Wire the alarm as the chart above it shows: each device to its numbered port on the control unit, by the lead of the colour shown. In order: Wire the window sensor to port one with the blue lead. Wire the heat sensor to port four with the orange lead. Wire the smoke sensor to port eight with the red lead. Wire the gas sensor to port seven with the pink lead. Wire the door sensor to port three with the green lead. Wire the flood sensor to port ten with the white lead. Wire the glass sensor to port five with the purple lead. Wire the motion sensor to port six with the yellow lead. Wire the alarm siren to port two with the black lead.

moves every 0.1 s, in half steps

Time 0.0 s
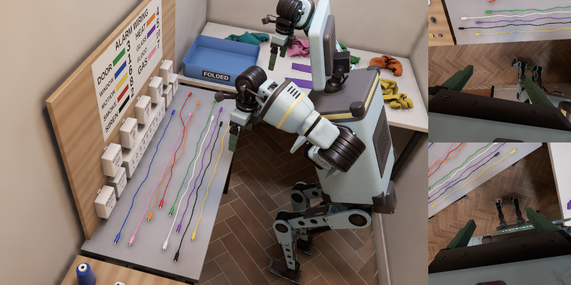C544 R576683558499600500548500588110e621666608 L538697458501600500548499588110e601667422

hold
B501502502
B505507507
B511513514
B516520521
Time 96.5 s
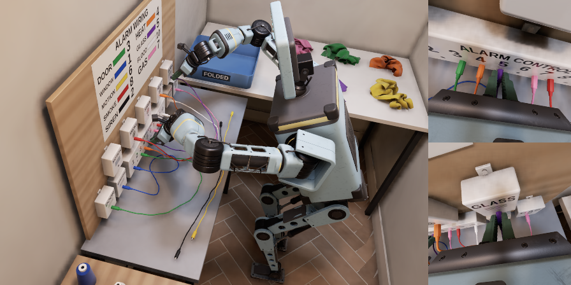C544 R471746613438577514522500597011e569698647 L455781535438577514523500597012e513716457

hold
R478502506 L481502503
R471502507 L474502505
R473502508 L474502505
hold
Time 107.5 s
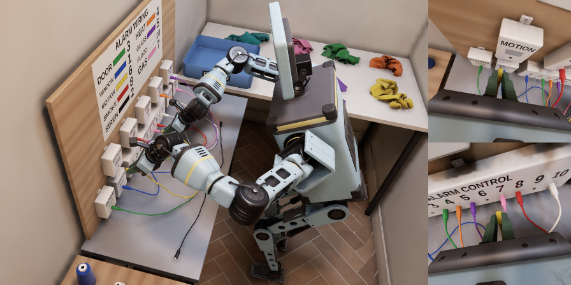C544 R467776548438577515523499597011e541709600 L447743460437577515523500597011e542708404

R469518474 L483522532
R468518483 L480518528
R470516494499498502500 L478512521
R474510500 L480504511e484494517
R480502502 L482502506e490490513
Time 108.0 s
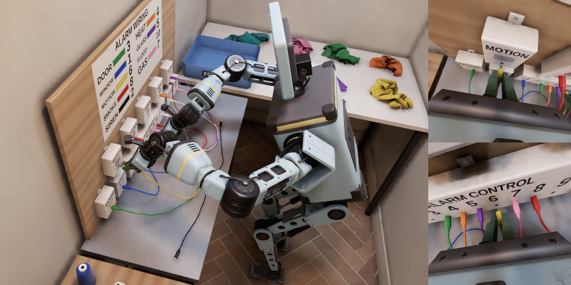C544 R458781544437577515522500597011e540715593 L442747466438577514523500597011e536707409

R481498503 L483498504
R483500504 L483500504
R481502505 L479500504
R481502505 L481502503
R483502504 L481502503
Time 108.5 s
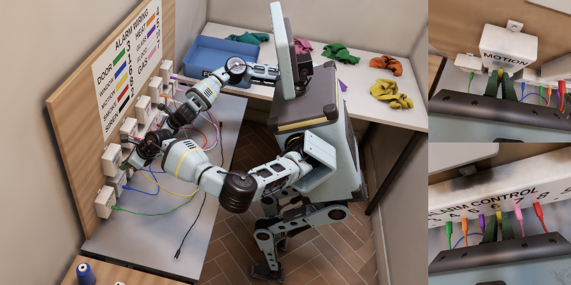C544 R455780545438577515522500597011e539717591 L439746467438577514523500597011e534706412

L486502503
hold
hold
R481502505 L481502505
R474502506 L474502506
L472502506
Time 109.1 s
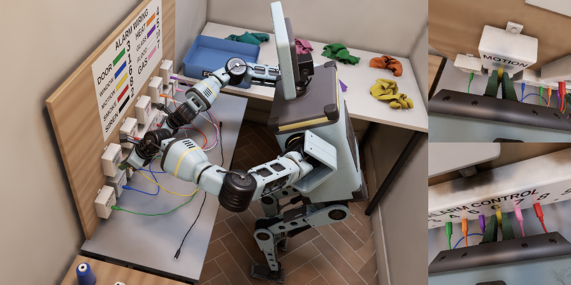C544 R455780545438577515522499597011e539718590 L439746467439578514522500597011e533706413

R474502506498500504500
R474502506
hold
R475502507 L474502505
R488502504 L488502504
R500500500 L500502500
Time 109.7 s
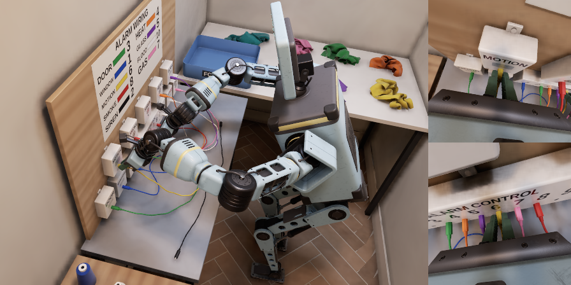C544 R455780545438577514522500597011e539717591 L439746467439578514523500597011e534706413

R502500501 L502500501
R502500501
hold
L500500500
hold
R502500501
L503500499
hold
L505500498
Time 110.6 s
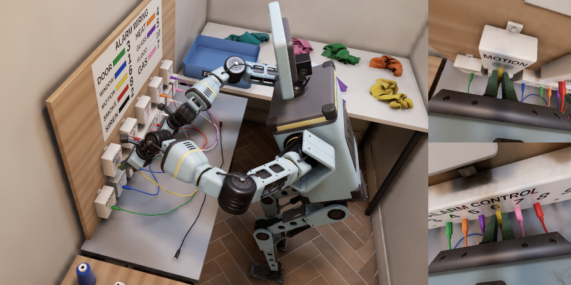C544 R455780545437576514522500598011e539716592 L439747467437576515523500597011e535707411

hold
hold
R502500501501500498512 L505500498500500500512
hold
L505500498499500497500
hold
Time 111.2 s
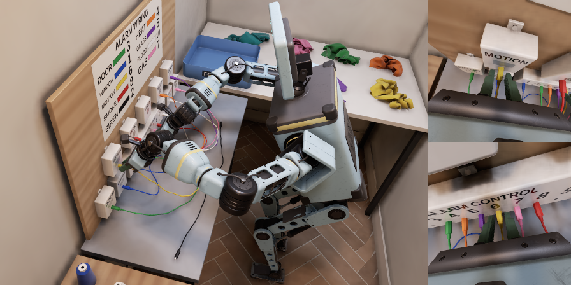C544 R456780545437577514522500598023e539717591 L440747466437577515523500597023e535707411

R500500500
hold
hold
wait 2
L497500501
hold
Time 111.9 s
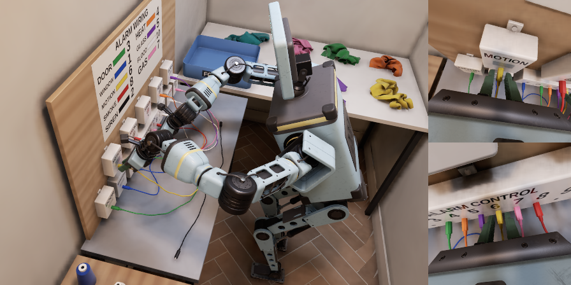C544 R456780545438577514522500598023e539716591 L439747466438577515523500597023e535707411

hold
hold
R510492498 L509492499
R521484496500502500500 L521484496500498500500
R539472495500506500500 L540474488500494500500
R559468494500514500497 L556470480500486500500
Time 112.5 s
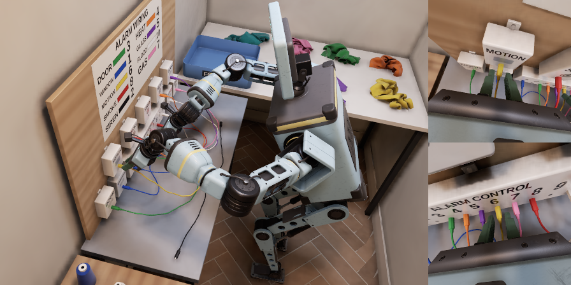C544 R460777544438577515524500597023e540713593 L444743465437577513521500598023e538706408

R571474497500524500500 L565478473502476501500
R575484501500532500500 L567492469500468500500
R575488503503536499500 L566500467500466500500
R575490503503536499497 L564500466500464500500e523522477
R574492509500536500500e505478487 L560504464501464498500
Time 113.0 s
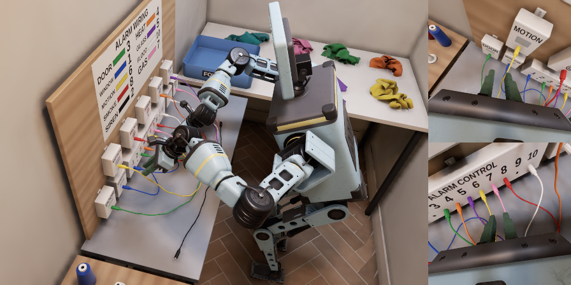C544 R480771544444576533550500586017e541705592 L462740457435576495492500600023e546709400

R572494515500536500500 L557512463501464498500
R566496523501536498500 L549518460500464500500
R562500532501536498497 L544526456501464498500
R558500543501536498500 L537534453499464497500
R556502549500536500500 L531540452498464499497
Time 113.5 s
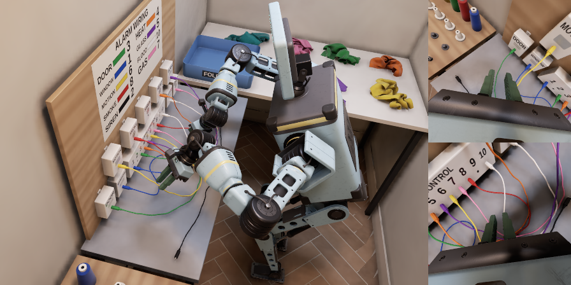C544 R499771551458577549576500565014e542702593 L475746445441577474459500591023e551713396

R551506556500536500500 L527546451500466500497
R548508561501536498496e506490528 L524550447500466500500
R549508564501536498500e510478528 L523552445500464500500
R548506563500536500500e513470525 L522550446501464498500
R548506563500536500500e513478531 L522550446501464498500
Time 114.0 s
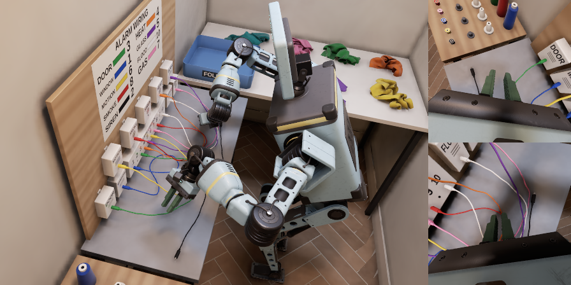C544 R511772566475577559592500538010e545698601 L481758431452577457433500574020e555718393

R548506561501536498500e510492539 L523550449500464500500
R548508561501536498500 L523552449498466499500
R547512559500536500503 L523552449498466499500
R545522553500536500503 L524554452500464500500
R541532547501536498494 L522554457500464500500
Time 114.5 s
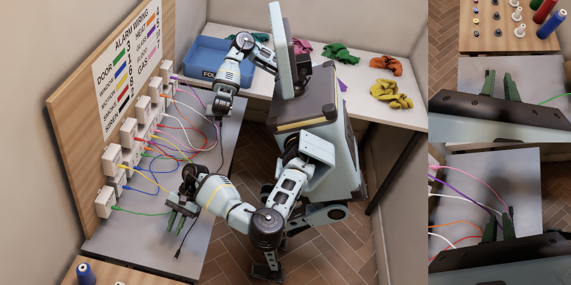C544 R526776584499577564600500501013e547698613 L488774416472577442410500544020e557722392

R534540538501532498500 L518554462500468500500
R529544529500528500500 L515550469500472500500
R520534519500520500500 L513536479500480500500
R511520511500512500500 L508520490500488500500
R504510506500506500500 L504510495
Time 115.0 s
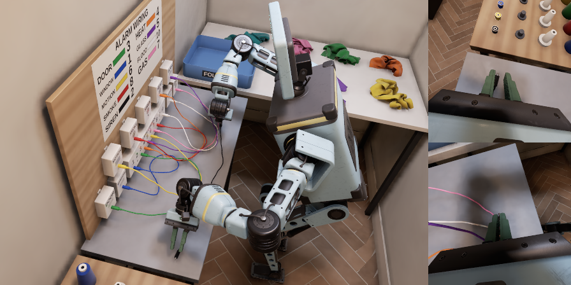C544 R533785591514577563598500479004e547704619 L492785409485577437403500523020e556725392

hold
R500500500
hold
R500500500500500500515
R500502500500496500500 L499504502500502500500
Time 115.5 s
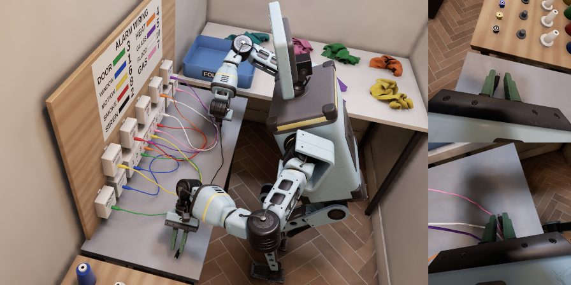C544 R533786592515577562597500477014e547705619 L492786408486577437402500522020e556725392

R498506499500492500500 L500512504500506500500
R499512497500486500500 L504522506500510500500
R499518497500480500500 L506530507500512500500
R498524499500482500500 L504532506500510500500
R500530500500486500500 L501532503e496498500
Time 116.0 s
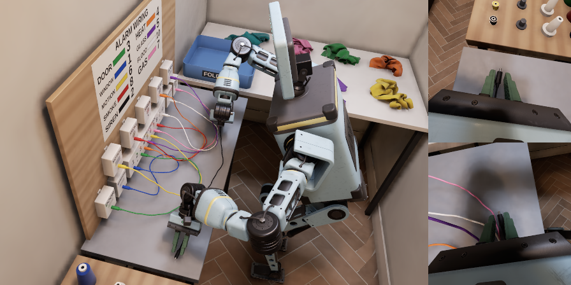C544 R533791591505577564600500492019e547706618 L493793410481577439405500530020e556726392

R500528500e494510489 L500526500500502500500
R500522500 L499516502
R500512500 L502510501
R500506500
L500508500
R500502500500500500481 L500508500503500499480
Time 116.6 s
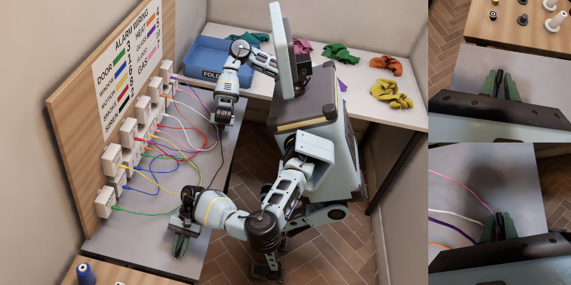C544 R533794591504577564600500494019e546708617 L493795410480576438405500531020e555726393

hold
hold
hold
hold
hold
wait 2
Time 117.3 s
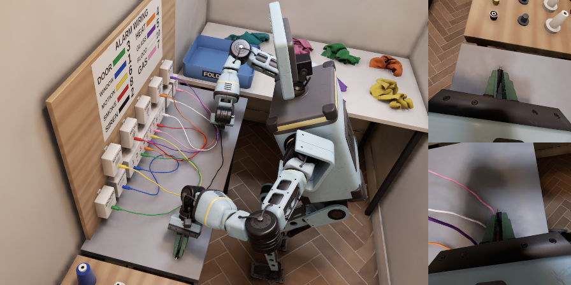C544 R533794591503577564600500494011e546708617 L494795410480576439405500531011e555726392

R499490497 L498496504
R499476493 L499480508500502500500
R493456486500496500500 L500460522500506500500
R487444475500488500500 L498448540500514500500
R474442459500478500500 L495454565500524500500
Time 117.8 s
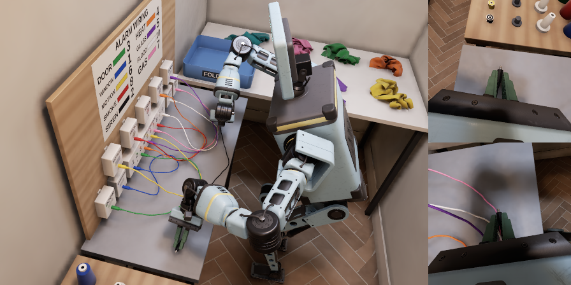C544 R531786588501577564600500498011e547703616 L493788415477577440407500536011e556725392

R464446446500470500500 L492466583500532500500
R460448440500466500500 L491472589500536500500e466482519
R459448437500466500500 L490472591500538500500e465478522
R458450439500466500500 L491472589500536500500e464482524
R458450439500464500500 L493472590500536500500e464482530
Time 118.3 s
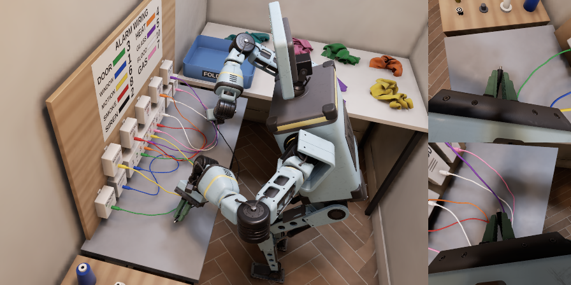C544 R520771572481577561596500529011e546695605 L491779439458576451424500565011e547720398

R461450438500464500500 L491472589500536500500
R461450438500466500500 L490472591500536500500
R459450437500466500500 L493472590501536498500
R458450439500464500500e509474469 L493472590501536498500e465476537
R455452442500464500500 L487474588502536501500e468474536
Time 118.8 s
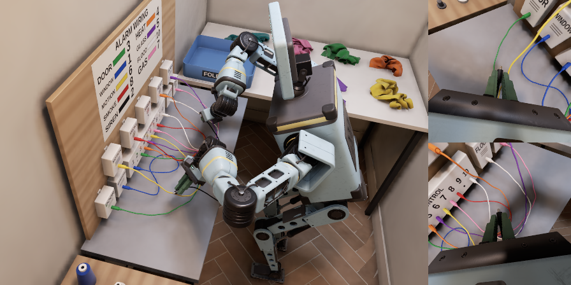C544 R510758556464577553583499557011e548689596 L490772462446577466448501585011e536715408

R452454448497466501500 L483480584500536500500e470480535
R446462458497466501500 L471490575500536500500e476488531
R438468468500464500500 L460494566500536500500
R431470478500464500500 L448500557500538500500
R426476486499464502500e497500512 L440510551502538501500
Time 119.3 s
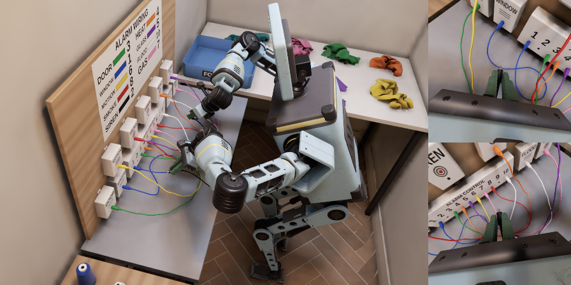C544 R493746544447577536556499583011e549688594 L480769484437577489484501599011e530712416

R419482497499464502500 L430518543502536501500
R414486503500466500500 L423524535500536500500
R420492506498468499500 L422528531499534502500
R431490504497472501500 L431522526501530503500
R450492505499480502500 L451516519500522500500e490506513
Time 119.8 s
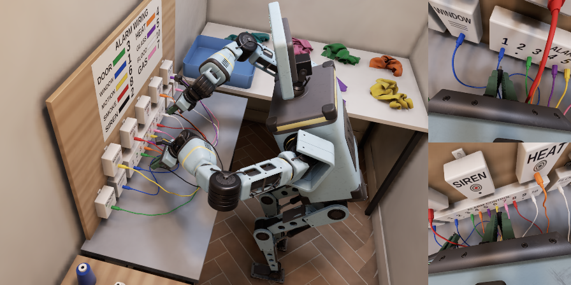C544 R471742544439577518529500596011e547692598 L461774495437577510516500599011e526716420

R471494503502486501500 L472510510500514500500e494500510
R487498501 L488506504e498498504
hold
hold
L500498500500500500500
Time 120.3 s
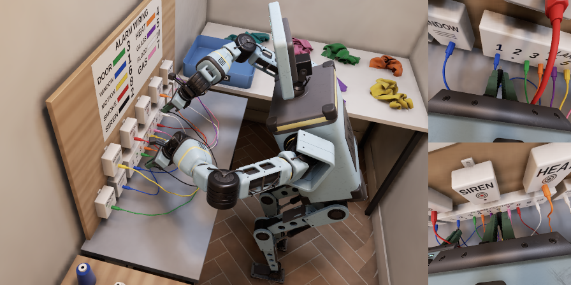C544 R467741545437577515523499597011e546693598 L457776496437577514523500597011e525715421

L500500500
R499502497 L499500502
R490506492 L499504513
R481510483498500499500 L498508525
R471516477 L491518533
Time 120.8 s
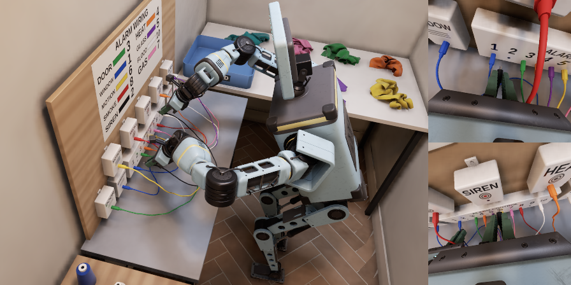C544 R465743543438577515523500597011e545694596 L457776499437577514523500597011e524716423

R466518473 L481524535
R466514482 L474520526
R470506494 L475510513
R475500503 L477502508
R477500503 L478500506
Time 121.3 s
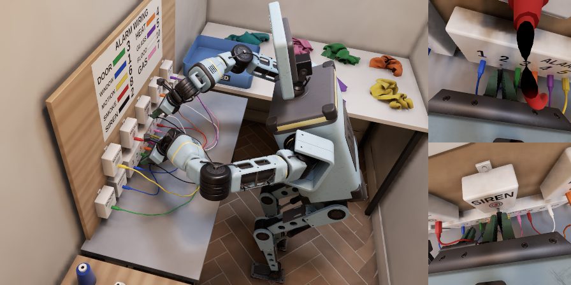C544 R456745540438577515523500597011e543700587 L450781505437577514523500597011e519718431

R479500504 L481500505
R481500505 L481500503
R483500504
hold
hold
hold
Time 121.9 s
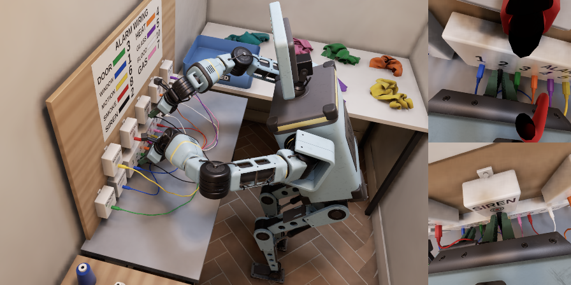C544 R454745540439578515523499597011e543702585 L448781506438577514523500597011e519719433

hold
hold
Re497514507
Re492524508
R486500503 L488500504
R479500504 L483500504e496496509
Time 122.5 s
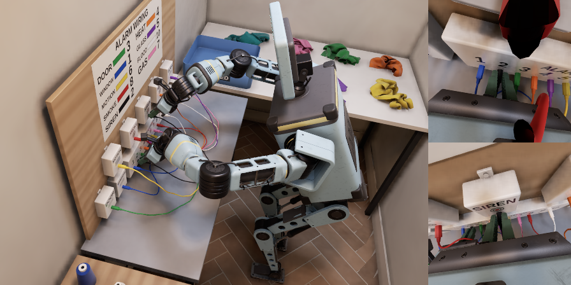C544 R454745540439578515523499597011e542705586 L448781506438577514522500597011e519719433

R474500506 L481500503e496496509
L483500504e497498507
hold
hold
hold
R472500506 L481500505
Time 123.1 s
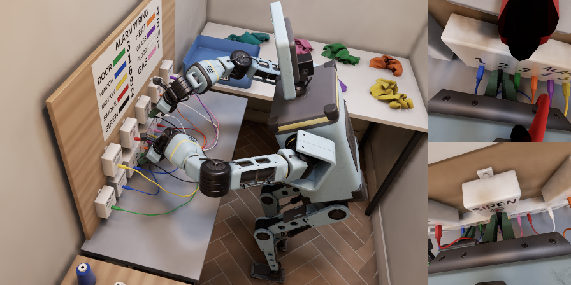C544 R454745540440579515523499597011e542705584 L447781506438577514523501597011e518718434

L479500504
hold
hold
R486500503 L490500502
R498500499 L500500500
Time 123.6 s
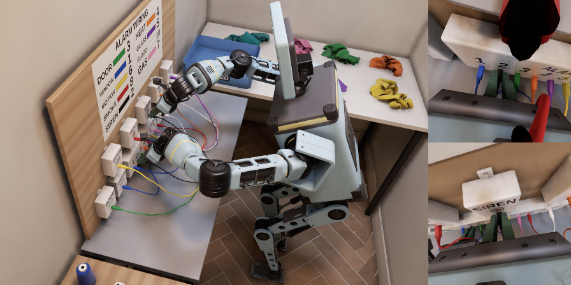C544 R454745540440578515523499597011e542705585 L447781506438577514523500597011e518718434

R502500501 L503500499
hold
R500500500
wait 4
R503500499
hold
hold
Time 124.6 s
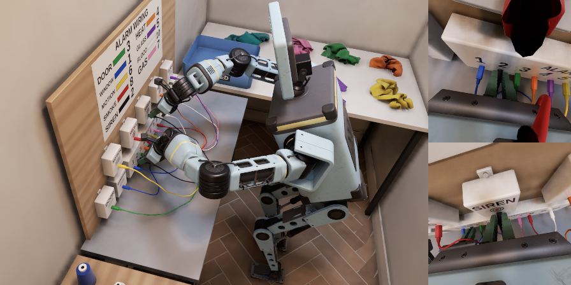C544 R454745540438577515523500597011e542704587 L447781506437576515523500597011e519718433

R503500499500500500512 L503500499500500500512
hold
hold
hold
hold
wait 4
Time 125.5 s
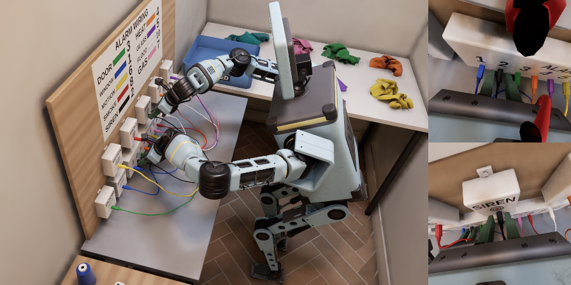C544 R454745540438577515523500597023e542704587 L448781506437576515523500597023e519718432

hold
hold
R507492499 L507494499
R517484496 L517484496
R535476495 L534474492
R555470492500500500507 L551468486501500498507e518480466
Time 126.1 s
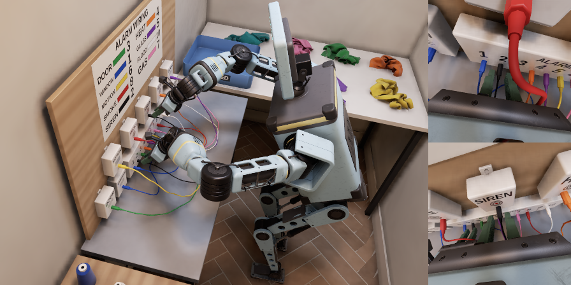C544 R460742539437577515523500597023e543701589 L453777504437576515523500597024e520717429

R575478492e511472537 L566472476e527478457
R587490495500500500509 L579480470500500500507
R593498495 L585486468
R594494498501500498507 L584482465500500500507
R592492508 L577482454e547492444
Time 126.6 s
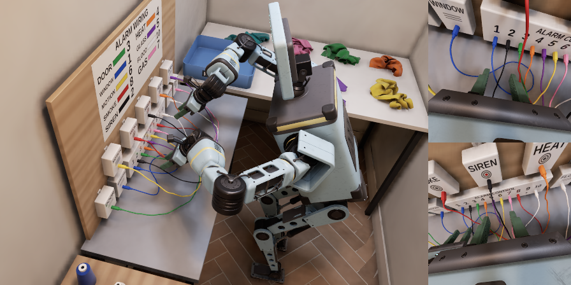C544 R482739537437576514522500597043e546693600 L473771496437576515523500597044e529714415

R587488519501500498505 L566478445499500497505
R570482535 L545476439
R548478546 L523476438500500500500
R529484540 L508484454
R517490527 L503490471
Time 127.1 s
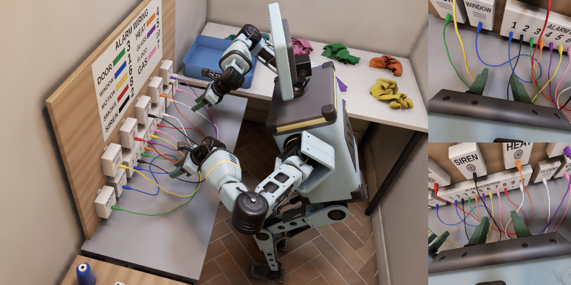C544 R499734547437577514522500598048e552689612 L484765481437576515523500597049e544715401

R506496511 L502496486
R501500503500502500503
R500500500
hold
hold
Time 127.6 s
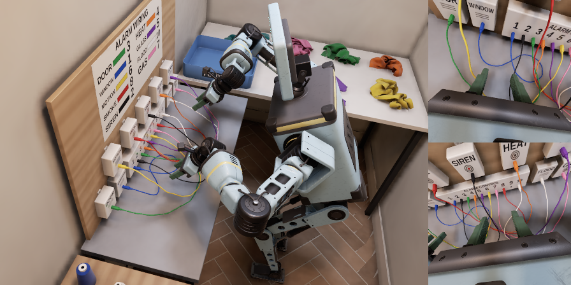C544 R500733548437577515523500597051e552688614 L484765479437577515523500597049e546716399

hold
hold
hold
hold
hold
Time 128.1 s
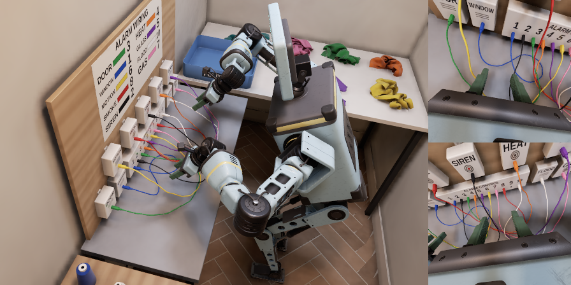C544 R500733548437577515523500597051e552688614 L484765479437577515523500597049e546716399

done
